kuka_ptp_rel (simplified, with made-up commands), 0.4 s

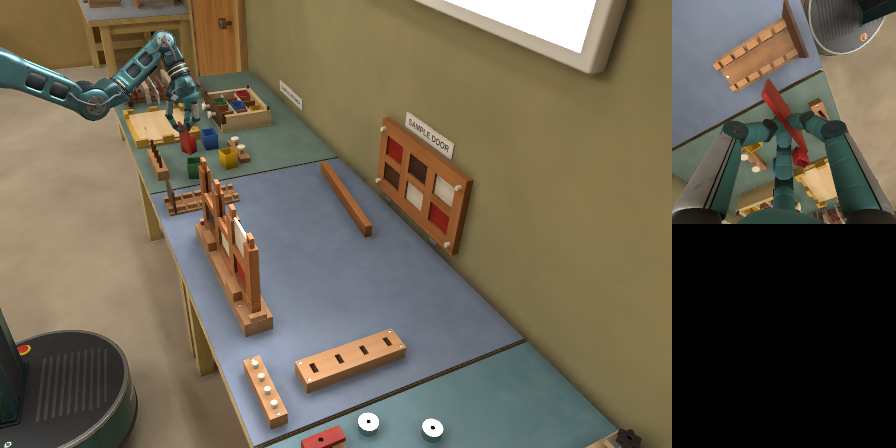R joints -28 46 75 -41 -109 -121, 562 182 214, -7 -2 -100, -64 77 3, 1, tips 0 -6 149, 12 7 152, -6 3 150. Torso joints 742. Base. Camera 473 -1402 939, 29 77 -57, 95 -32 4

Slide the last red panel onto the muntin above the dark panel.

PTP_REL {A1 1.08, A2 -0.19, A3 1.41, A4 0.22, A5 -0.29, A6 -1.14}
GRIP(24.5)
